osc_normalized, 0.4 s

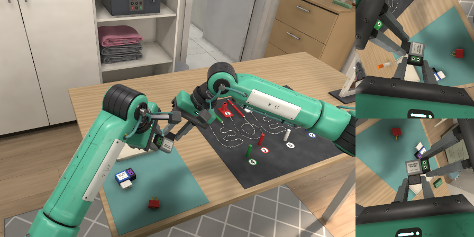R 628 96 969, 12 50 -86, 20 83 52, 29. L 611 150 968, 34 -41 -85, -73 45 -51, 34. Camera 58 292 1493, 74 -27 -62, -28 -96 8

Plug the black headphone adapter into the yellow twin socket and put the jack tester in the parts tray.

[-0.006, 0.004, -0.004, 0.000, 0.009, -0.004, 0.65, 0.000, 0.000, 0.000, 0.000, 0.000, 0.000, 0.56]
